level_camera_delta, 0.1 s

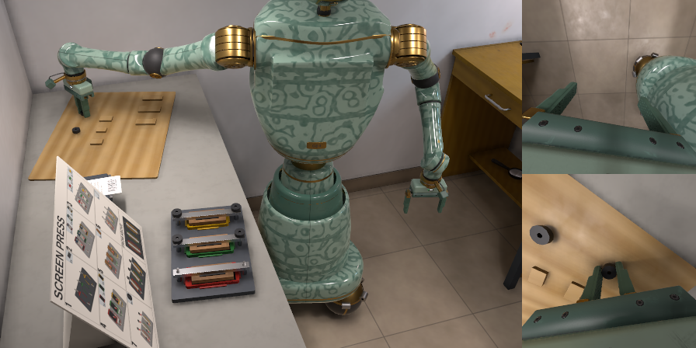R -613 924 1537, -1 100 0, -73 -1 69, 25. L 572 1217 1361, 0 100 -1, -100 0 -2, 110. Base. Camera 1744, 0 61 79, 100 0 0

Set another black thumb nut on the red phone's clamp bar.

R500498500500500500494 L500500500 B500500500
